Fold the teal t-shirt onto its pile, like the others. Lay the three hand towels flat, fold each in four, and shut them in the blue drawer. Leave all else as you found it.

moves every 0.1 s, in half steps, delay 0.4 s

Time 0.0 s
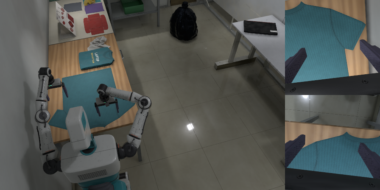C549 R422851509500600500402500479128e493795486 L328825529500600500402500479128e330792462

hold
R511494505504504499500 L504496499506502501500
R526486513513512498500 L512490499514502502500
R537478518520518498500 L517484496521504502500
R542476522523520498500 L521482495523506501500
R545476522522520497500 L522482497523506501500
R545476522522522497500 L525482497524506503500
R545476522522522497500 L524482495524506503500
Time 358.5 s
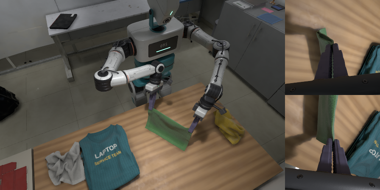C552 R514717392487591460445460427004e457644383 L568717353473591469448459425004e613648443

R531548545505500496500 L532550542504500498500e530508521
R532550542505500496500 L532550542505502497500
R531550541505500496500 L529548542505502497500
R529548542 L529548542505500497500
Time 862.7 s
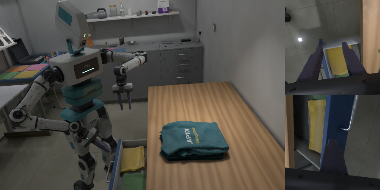C526 R425729524571570495430571505000e312648511 L454684577505599489600495494046e487618650

R514542501499500494500e503548535 L497494513
R517536501499500494500 L498496509
R512520501 L499498504
hold
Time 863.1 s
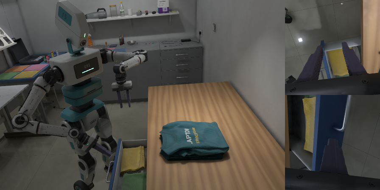C526 R426737524574567495433574504000e309658518 L453682580505599489600495494046e487618652

hold
hold
hold
R507500500
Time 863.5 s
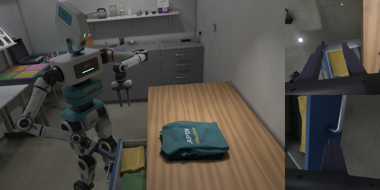C526 R429743524576565495435576504000e310666523 L453681582505599489600495494046e488617654

R514500498
R518500499500500497500e511514509
R518500499e509516512
R521500499e514514508
R525498497e518514506
R530498498e521518509
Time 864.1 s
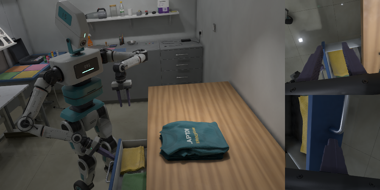C526 R431743524576565495436576504000e312666523 L453681582505599490600495494046e488617654

R544498496e529524512
R554498496e536528515 L503502500
R558498494e542530517
R560498493e547530518
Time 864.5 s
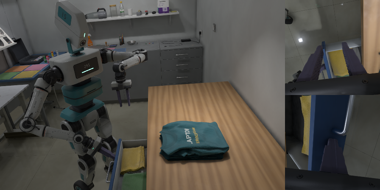C526 R434743524576565495436576504000e314670525 L452681582505599489600495494046e488617654

R563498493e550526513
R566498493e554520509
R566498493e558516507
R566498493e558512507
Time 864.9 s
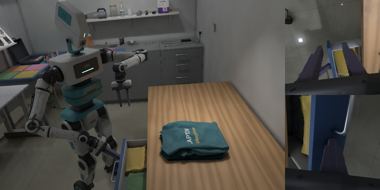C526 R442743524576565496435576504000e319673527 L453681582505599489600495494046e488617654

R566498493e558510507
R564498491e558508507
R563498490e557506508
R560498491e554504509
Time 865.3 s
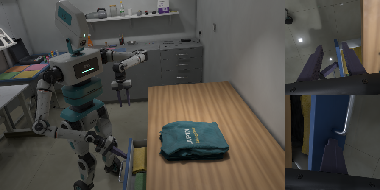C526 R453743523576565496435576504000e329676528 L453681582505599489600495494046e488617654

R556498490e551502509
R550498491e547500508
R544498491e541500509
R540498490e537500508
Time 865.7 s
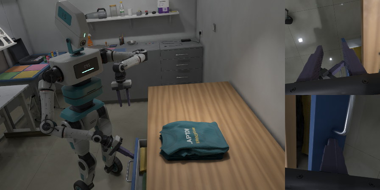C526 R464743523576565496435576504000e340677529 L453681582505599489600495494046e488617654

R537498491e532500507
R534498491e530500508
R533498490e528500509
R530498490e527498508
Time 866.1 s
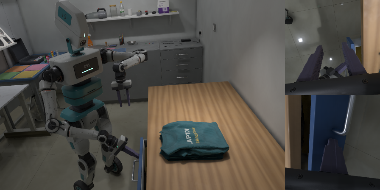C526 R472743523576565496435576504000e348677530 L453681582505599489600495494046e488617654

R527498491e524498505
hold
hold
hold
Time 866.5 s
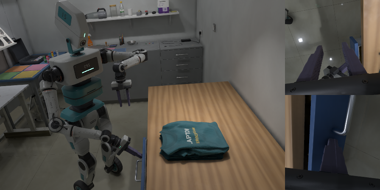C526 R476743522576565497435576504000e353677530 L453681582505599489600495494046e488617654

R523498490
R530498490
R534498488
R536498490
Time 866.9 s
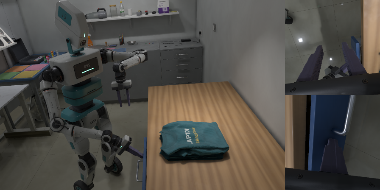C526 R477743522576565497435576503000e355676530 L453681582505599489600495494046e488617654

R537498488
R534498488
R531498489
R529498489
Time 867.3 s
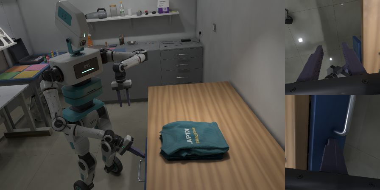C526 R481743522576565497436576503000e358676531 L453681582505599489600495494046e488617654

R527498488
R524498488
R501502498500500500510
R501504498500500500505
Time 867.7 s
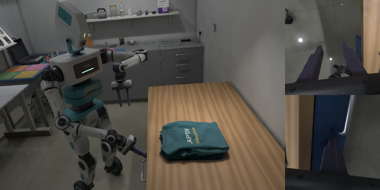C526 R485743522576565497435576503000e363674532 L453681582505599489600495494046e488617654

hold
R503502500
hold
hold
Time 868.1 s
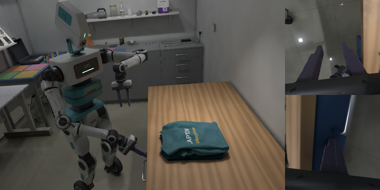C526 R486743522576565498435576503000e364674532 L453681582505599490600495494046e488617654

R484494501500502500500
R465488503
R452484503498504499500
R450478502498504499508 L500500500500500500511
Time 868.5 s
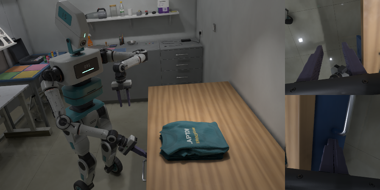C526 R486743522576565497435576503000e364674532 L453681582505599490600495494046e488617654

R446474504499502504500 L500500500
R442470506500500507514 L500500500500500500523
R440464509501500508500e444488475
R436460511503500510517 L500500500500500500511
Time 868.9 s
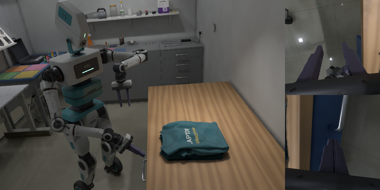C526 R478740523576564495436576504000e356677531 L453681582504599490600495494046e488617654

R440456512501500508500
R444454510500498510522 L500500500500500500510
R450452509502498514500
R454452510502500517523 L500500500500500500510
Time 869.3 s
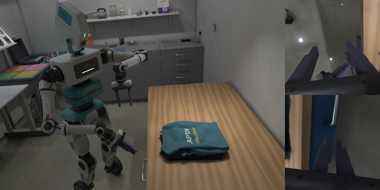C526 R465732524573568494432573505020e343676528 L453681582504599490600495494078e488617654

R456452512502500517500
R457452510502500517523 L500500500500500500509
R460450510501500518500e503468472
R463446509501500518523 L500500500500500500510
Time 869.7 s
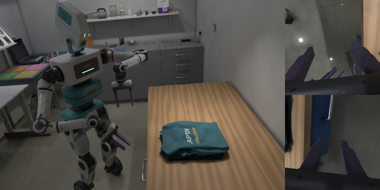C526 R453722526567574495426567505052e334672523 L453681582504599489600495494098e488617654

R463444509503500520500
R467442510503498520523 L500500500500500500510
R470440510502498517500 L500500500
R476444509502500517500
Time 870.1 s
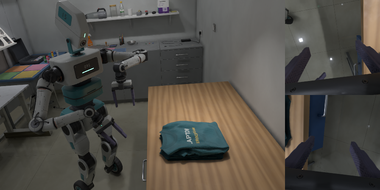C526 R444711528556582495418557505095e332666518 L453681582504599489600495494117e488617654

R486466505
R496488502
hold
hold
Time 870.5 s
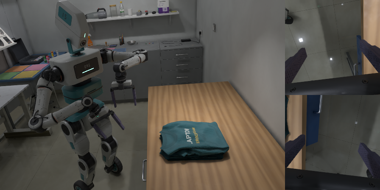C526 R435697531544590497410544506128e338659512 L453681582504599490600495494128e488617654

hold
hold
R503500500
hold
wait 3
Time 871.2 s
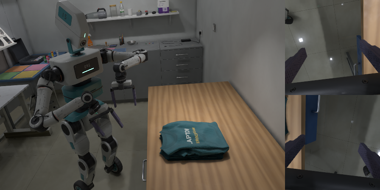C526 R435695531542591497410542506128e339659512 L453681582504599489600495494128e488617654

hold
hold
hold
hold
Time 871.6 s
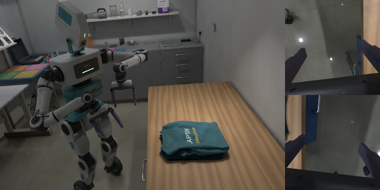C526 R435695531542591497410542506128e339659512 L453681582504599489600495494128e488617654

hold
hold
hold
hold
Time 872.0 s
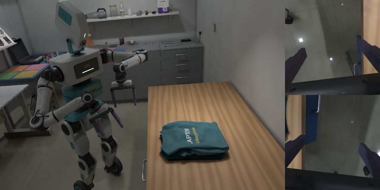C526 R435695531542591497410542506128e339659512 L453681582504599489600495494128e488617654

done
